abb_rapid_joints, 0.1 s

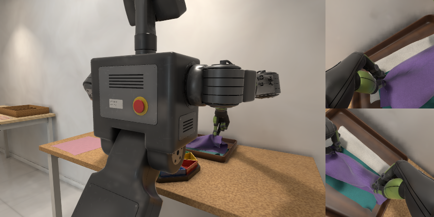R joints 90 17 -101 67 -93 69 -127, 571 -57 100, -41 6 -91, 91 1 -41, 0, tips 14 42 125, 23 47 125, 7 51 128, -10 43 56, -22 42 51. L joints 45 25 -51 87 25 -63 49, 605 102 35, 10 -17 -98, -99 1 -10, 0, tips 14 -38 125, 24 -48 125, 6 -49 126, -10 -42 57, -22 -41 51. Torso joints 415. Base. Camera -444 -347 386, 84 52 -14, 52 -85 1
T_ROB_R: MoveAbsJ [90.2,16.9,-101.2,66.7,-93.5,69.0,-127.2], vmax, fine, tool0;
T_ROB_R: g_MoveTo 0.0;
T_ROB_R: Set_thumb [13.9,41.6,125.5];
T_ROB_R: Set_index [23.4,46.9,124.6];
T_ROB_R: Set_middle [6.6,50.8,127.6];
T_ROB_R: Set_ring [-9.7,42.5,55.9];
T_ROB_R: Set_little [-21.9,41.7,50.9];
T_ROB_L: MoveAbsJ [45.3,25.2,-50.9,86.5,24.8,-62.7,49.2], vmax, fine, tool0;
T_ROB_L: g_MoveTo 0.0;
T_ROB_L: Set_thumb [14.1,-37.6,125.0];
T_ROB_L: Set_index [23.9,-48.0,125.0];
T_ROB_L: Set_middle [5.9,-49.1,125.5];
T_ROB_L: Set_ring [-10.1,-41.6,56.7];
T_ROB_L: Set_little [-21.7,-41.3,51.3];
Set_torso [415.3];
Set_base [0.0,0.0,0.0];

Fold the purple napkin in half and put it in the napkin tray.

T_ROB_R: Set_thumb [19.7,82.2,104.1];
T_ROB_R: Set_index [17.3,29.3,115.7];
T_ROB_R: Set_middle [3.6,28.9,113.6];
T_ROB_R: Set_ring [-10.6,42.2,56.0];
T_ROB_R: Set_little [-21.6,41.7,50.9];
T_ROB_L: MoveAbsJ [45.4,25.2,-50.8,86.3,25.0,-62.6,49.1], vmax, fine, tool0;
T_ROB_L: Set_thumb [20.2,-76.4,104.4];
T_ROB_L: Set_index [17.2,-29.6,115.8];
T_ROB_L: Set_middle [4.3,-31.4,114.6];
T_ROB_L: Set_ring [-10.5,-41.8,56.4];
T_ROB_L: Set_little [-21.5,-41.6,50.7];
Set_base [0.1,-0.1,0.0];
